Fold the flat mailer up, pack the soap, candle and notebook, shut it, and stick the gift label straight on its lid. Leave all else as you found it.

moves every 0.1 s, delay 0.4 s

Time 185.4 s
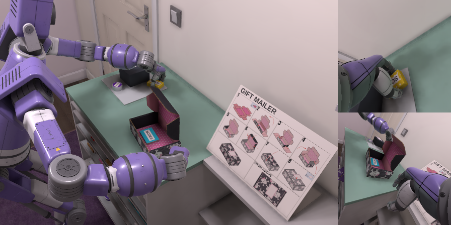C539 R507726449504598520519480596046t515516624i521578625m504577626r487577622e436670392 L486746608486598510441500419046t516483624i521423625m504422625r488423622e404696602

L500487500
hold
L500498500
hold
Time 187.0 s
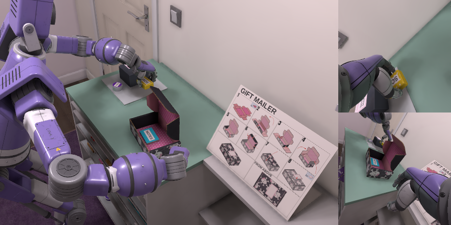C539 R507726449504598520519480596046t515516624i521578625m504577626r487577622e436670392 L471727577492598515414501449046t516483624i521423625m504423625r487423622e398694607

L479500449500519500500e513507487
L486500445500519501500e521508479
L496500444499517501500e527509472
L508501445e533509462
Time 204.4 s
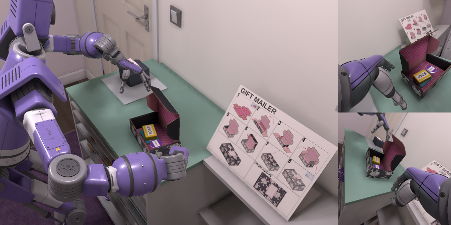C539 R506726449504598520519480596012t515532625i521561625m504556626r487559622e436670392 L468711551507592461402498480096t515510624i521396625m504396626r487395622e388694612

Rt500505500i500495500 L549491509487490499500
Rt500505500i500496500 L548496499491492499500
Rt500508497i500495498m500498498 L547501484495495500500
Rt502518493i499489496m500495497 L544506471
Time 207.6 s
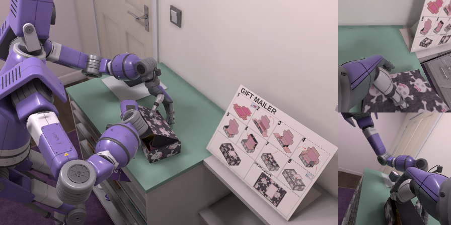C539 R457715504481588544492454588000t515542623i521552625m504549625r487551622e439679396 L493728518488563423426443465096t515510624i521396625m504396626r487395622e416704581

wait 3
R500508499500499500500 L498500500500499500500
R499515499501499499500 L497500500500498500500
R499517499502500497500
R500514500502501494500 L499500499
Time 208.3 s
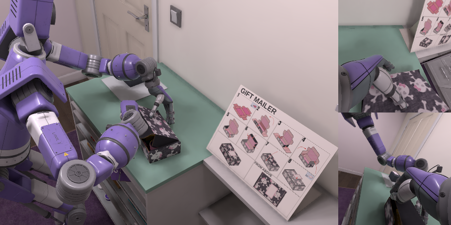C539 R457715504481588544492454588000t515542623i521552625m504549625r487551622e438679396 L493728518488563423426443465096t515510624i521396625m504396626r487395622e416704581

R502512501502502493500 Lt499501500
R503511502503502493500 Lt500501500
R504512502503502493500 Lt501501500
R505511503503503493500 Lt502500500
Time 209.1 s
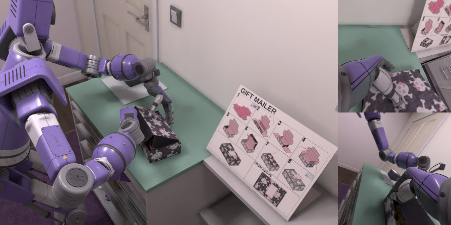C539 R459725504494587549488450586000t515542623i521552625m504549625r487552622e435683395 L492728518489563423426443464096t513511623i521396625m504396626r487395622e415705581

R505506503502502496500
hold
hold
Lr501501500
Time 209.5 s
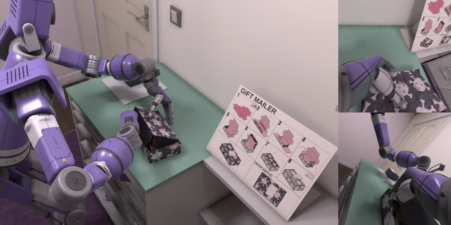C539 R461728506503584554486447584000t515542623i521552625m504549625r488551622e433687396 L492728518489563423426443464096t515511623i521396625m504396626r487395622e415705581

R501501500 L500501500501500499500
R501508500500500499500 L499501499502500496500
R501515501501501498500 L497502499504500492500
R501515501502501498500t501504500 L496503498504500491500
R500511501502501497500 L495504498504500491500r499500500
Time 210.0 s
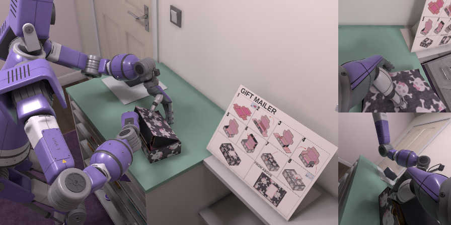C539 R462729506506583555486446583000t515542623i521552625m504549625r488551622e433687396 L493728518489563423426443464096t515511623i521396625m504396626r488395622e415705581

R500507500502501496500 L495505497505500491500
R499504500502501496500 L495505497505500490500
R497501498502501496500 L495505497505500491500
R495499498 L496505498504500492500t498499500
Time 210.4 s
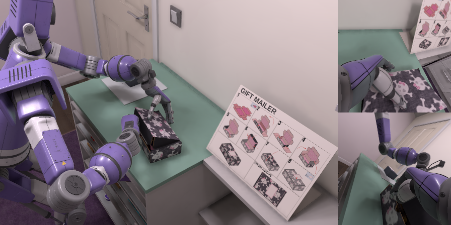C539 R463734506509582556485445582000t515542624i521552625m504549625r488550621e431691397 L492729518496567426421453461096t515511623i521396625m504396626r488395622e411707583

Rt500503498i500497499 L497504498502500495500
Lt497499500
hold
Lt496499500
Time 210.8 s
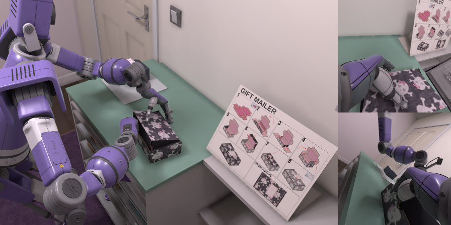C539 R462735506515580558483444581000t515542624i521552625m504550625r488550621e428692396 L490730517505572431415466459096t517511623i521396625m504396626r487395622e408710584

R499500499t500503499 L500502500501500499500r501500500
R495499496 L499502499502500497500
R491497491501500499500 L497503499504500494500t496499499
R489495482503500495500 L496503498505500491500
R491493474504500491500e473486483 L495504498505500489500t496499499
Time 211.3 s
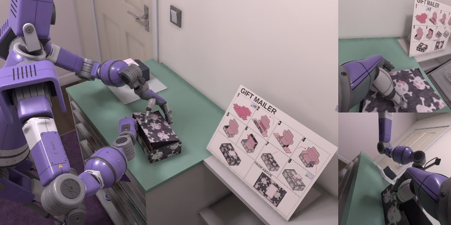C539 R461735506515580558483444581000t515542623i521552625m504549625r487551622e428692395 L490731517507572431414469458096t516510623i521396625m504396626r487395622e407710584

R497490466506500488500e467485483 L495503498506500487500t495496500
R503487462507499485500e458495487 L495503498507500486500t496496501
R509487458508500484500e447514496 L496504498506500489500t497496501
R513488455508500483500e447524504 L496507499504500493500
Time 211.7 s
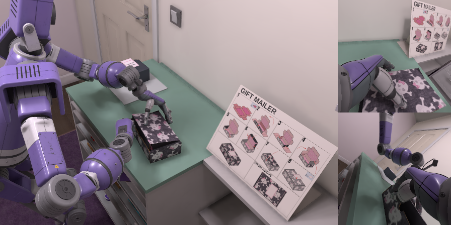C539 R458734501518578560481443580000t515542624i521552625m504549625r487551622e421688390 L489731516514575435412479457096t515510623i521396625m504396626r488395621e404712584

R518490452508500482500e453530512 L497509499502500496500r499501500
R519492454508500482500e467532518 L499510500501500498500t499499500
R514496468506500488500e481526516 L500509500
R507499485503500494500e493514509 L500507500m499502500
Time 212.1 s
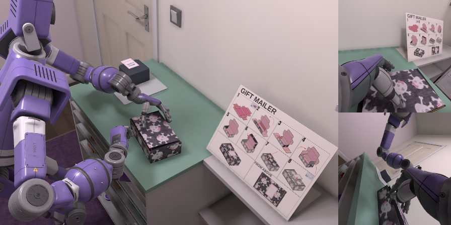C539 R460728485533566568468440574000t515542624i521552625m504549625r487551622e401691388 L488732516526577441410497456096t514507623i521396625m504396626r488394621e400716584

Lr500502501
hold
hold
Lm500503500r500502501
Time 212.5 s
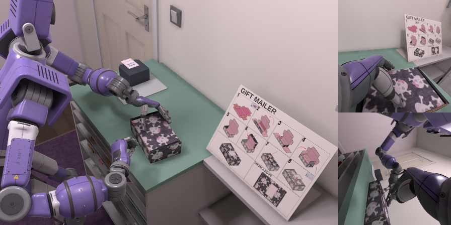C539 R467724470545551574456441568000t515542624i521552625m504549625r487551622e392700393 L488735516528576442410500456096t515507623i521396625m504394625r487394621e398716584

Lr500503501
R501501501
L499503499
hold
Lr500503500
Lm499503501
hold
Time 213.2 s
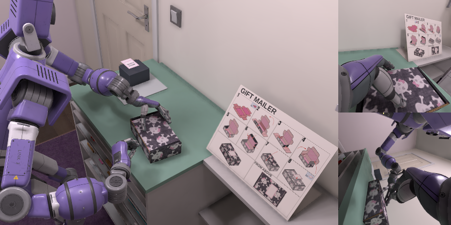C539 R467724470545551574455441568000t515542624i521552625m504549625r487551622e393700393 L488735516528576442410500457096t516508623i521396625m504395625r487395622e398716584

Lm499504501
hold
hold
Lm500504500
hold
Lr501502501
hold
Lm501503501
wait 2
Lt496498500
Lr500502500
hold
Lm500504500
hold
Lr499502501
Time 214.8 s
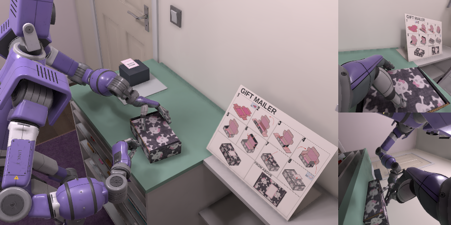C539 R467724470545551574455442568000t515542624i521552625m504549625r487551622e393700393 L488735516528576442410500456096t516508623i521396625m504396625r487395622e398716584

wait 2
Lt496497500
Lm499503501
Lt496495502i500501500r500501500
Rt501500500i499500500m500503500r500503500 L503490505501500499500t498487502i500507500m500501500r501500500e505494505
Rt500492501i500508501m499511502r500508500 L508473513502499499500t499483502i500512501m501500500e512486510
Rt500485501i501515500m500515501r500512500 L501462524504500496500t501488500i500513500r500499500e505483520
Rt500484500i500515500m500511499r500515500 L485466532505501494500t501492499i500512500m500499500e488485530
Rt500489500m500510499 L473476540505503491500t500492499i500511500
Rr500507500 L470484546504506487500t500488500i500512500
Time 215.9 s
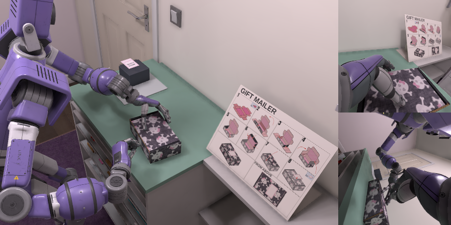C539 R467724470545551574455441568000t515541624i521554626m504553625r487554622e392700393 L489730518529577443410501456083t514497625i521403625m504397625r488395622e400714586

R500500500 L470490549504509485500t500486500i500512500
L469491551504509484500t500488500i500512500e435471545
Rm500501500 L470491549503509485500t500494500i500509500
L469491550503509485500t501490498i500506499m500506501r500501500
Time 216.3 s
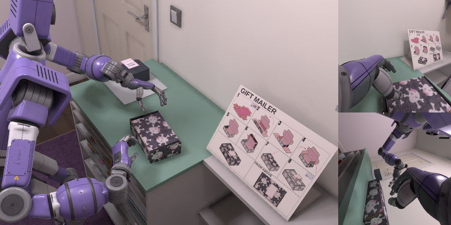C539 R467724470545551574455441568027t515525624i521568626m504567625r487568622e392700393 L481719533536577447410515460064t515486624i521418626m504396625r487395622e389709600

L470492549503509484500t500501500i500503500m500503500r500503500
L470491549503509484500t500500501i500503500m500508500r500508500
L472493545504507487500t500502501m500510500r500511500
L476495539505503491500m500511500r500511500
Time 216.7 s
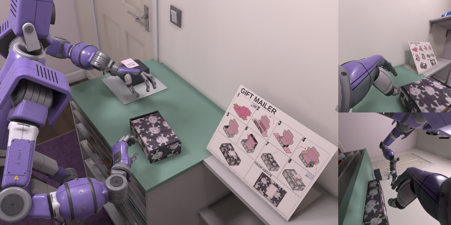C539 R467724470545551574455441568029t515525624i521568626m504569625r487569622e393700393 L469715554545571446411537473046t515474624i521430625m504397626r487395622e363695616

L479498534506499494500m500511500r500511500
L481499533507494496500m500511500r500511500
L481500532508490498500m500512500r500512500
L481501533510487499500m500512500r500512500
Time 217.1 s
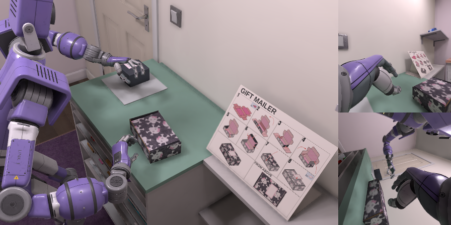C539 R467724470545550574455441568029t515525624i521568626m504569625r487569622e393700393 L457712572553565445417554484039t515474625i521433625m504408626r487406622e343682620

L479502537512485500500m500513500r500512500
L477502540512484500500t500498499i500502499m500503499r500513500
L475501542513483500500t501485496i500509498m500502499
L476501541513483499500t499500500i500499500m500504500r500502500
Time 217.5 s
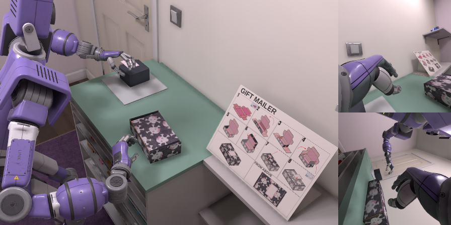C539 R467724470545551574455441568029t515525624i521568626m504569625r487569622e393700393 L450711586561568460422559482031t515474625i521433625m504422626r487420622e330680616

L477502541513484499500t500496499i500501500m500504500r500501500
L477502541513484499500t499508502i500495501m500501500r500501500
L477502541513484500500t500504501m500501500
L478502539513484500500t500505501m500503500
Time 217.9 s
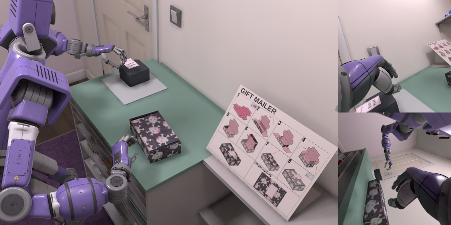C539 R467724470545551574455441568029t515525624i521568626m504569625r487569622e393700393 L440712603567573487427563475017t516465622i521439624m504428625r487432622e317682607

L479502539512484500500m500503500
L484502530510487499500
L490501518506493499500
L495501508503497500500
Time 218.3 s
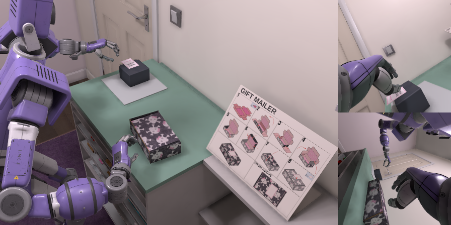C539 R467724470545551574455441568029t515525624i521568626m504569625r487569622e393700393 L431713621567572516433569471025t515472624i521434625m504431625r487433622e309687596

hold
hold
L501500500
hold
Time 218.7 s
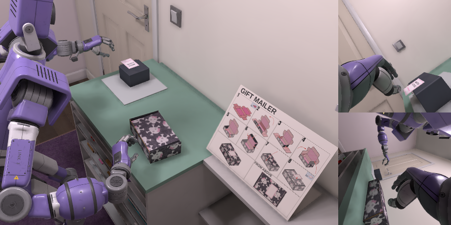C539 R467724470545551574455441568029t515525624i521568626m504569625r487569622e393700393 L426713630565569531437572470025t515473624i521434625m504433625r487433622e307693591

L501507502501500497500
L502521504504500490500
L505534505507500484500
L508540504508500482500
L512536504507500485500
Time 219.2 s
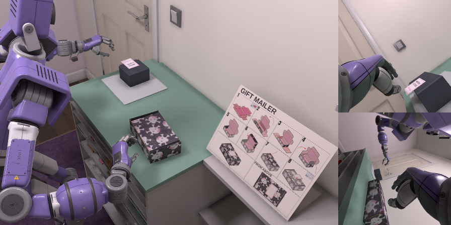C539 R467724470545551574455442568029t515525624i521568626m504569625r487569622e393700393 L426713631565569531437572471025t515473624i521434625m504433625r487433622e307694590

L518522507
L522510510
L523506511500500500500
L520506510
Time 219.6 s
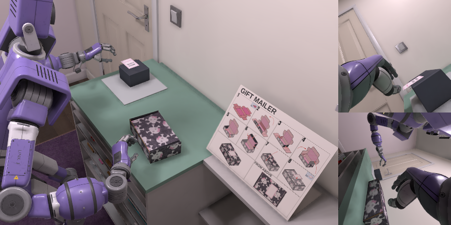C539 R467724470545551573455442568029t515525624i521568626m504569625r487569622e392700393 L429726633578551537454586478025t515473624i521434625m504433625r487433622e322721567

L514505507
L508503504
L503502501
hold
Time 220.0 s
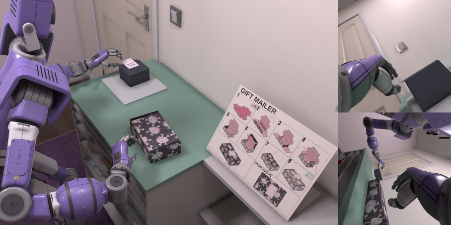C539 R467724470545551573455442568029t515525624i521568626m504569625r487569622e393700393 L438731637580547538458588480025t515473624i521434625m504433625r487433622e332725570

hold
hold
L500499500t500495500i500504500m500505500r500506500
hold
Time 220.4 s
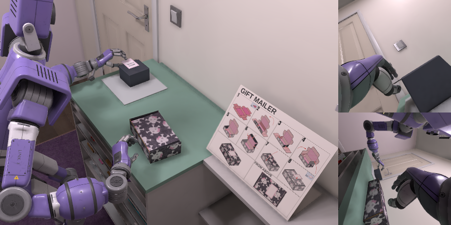C539 R467724470545551574455442568029t515525624i521568626m504569625r487569622e393700393 L441732638580547538458588480025t515473624i521434625m504433625r487433622e334726572

L500499500i500504500m500505500r500506500
Lt500496500i500504500m500505500r500506500
Lt500496500i500504500m500505500r500506500
Lt500496500i500504500m500505500r500506500
Lt500496500i500504500m500505500r500506500
Lt500496500i500504500m500505500r500505500
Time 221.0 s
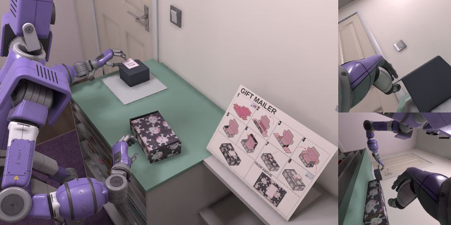C539 R467724470545551574455441568029t515525624i521568626m504569625r487569622e393700393 L441732638580547538458588480016t515468624i521438625m504438625r487439622e334726572

Lt500496500i500504500m500505500
Lt500496500i500505500m500505500
Lt499496500i500505500
L500499500t500498500i500502500m500501500r500501500
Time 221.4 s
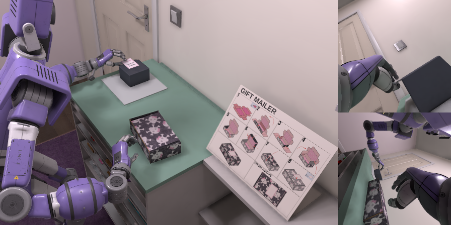C539 R467724470545551574455441568029t515525624i521568626m504569625r487569622e393700393 L441732638580547538458588480006t515464624i521442625m504444625r487446622e334726572

L500497500t500495498i500502499m500502499r500503500
L500494501t501490496i499504498m500503498
L500488500t501487495i499506497m500504497
L499480500
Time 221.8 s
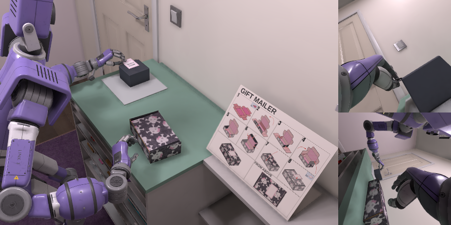C539 R467724470545551574455441568029t515525624i521568626m504569625r487569622e393700393 L441732638580547538458588480000t515461625i521447626m504448626r487449622e334726572

L499473500i500508497m501505498r500502500
L500470500
L501478500
L500489500t500489496i499507497
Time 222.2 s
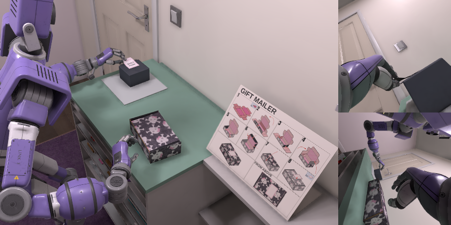C539 R467724470545551574455441568029t515525624i521568626m504569625r487569622e393700393 L441728638580547538458588480000t516459624i521447625m504448625r487452622e332724574

L500497500
hold
hold
R504499503497500503500 L508499481500509500500
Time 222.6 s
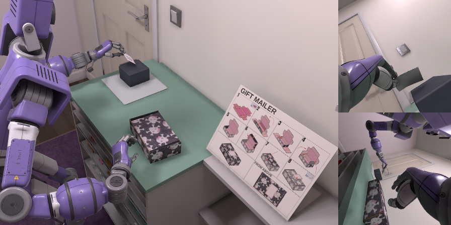C539 R467724470545551574455441568029t515525624i521568626m504569625r487569622e393700393 L441718638580547538457588480000t516459624i522447625m505449626r487453622e328720579

R508498507495500507500 L516498462500517499500
R511497509493500509500 L520497451500521499500
R511498509493500508500 L520498451499521499500
R510497509493500508500 L520497451499521500500
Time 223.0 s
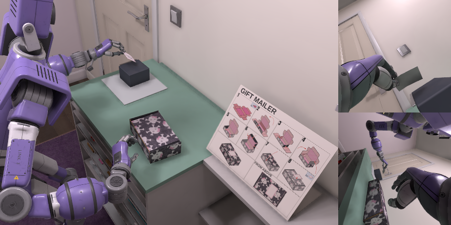C539 R467724470545551573456441568029t515525624i521568626m504569625r487569622e393700393 L441718638580547537458588480000t516459624i521447625m505449626r487454622e328720580

R510498509493500508500e526480492 L520497452500521500500e509493519
R510497509493500508500 L521497451500521499500e514495519
R511498509493499508500 L521498452499521499500e518495520
R510498509493499508500 L521497453499521499500e522494521
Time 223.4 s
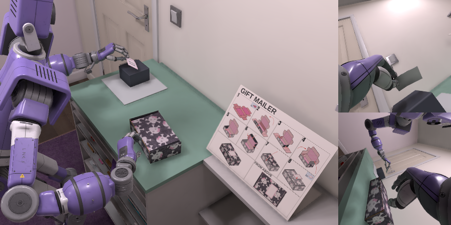C539 R472724474538564567463444574029t515525624i521568626m504569625r487569622e403694390 L450716615588546510454589494000t516459624i521447625m505449626r487454622e328716586

R511498509493500508500 L522497453500521500500e526495521
R511498509493500508500 L522497452500521500500
R511498509493500508500 L522498452500521500500
R511497508493500508500 L522499451500521499500
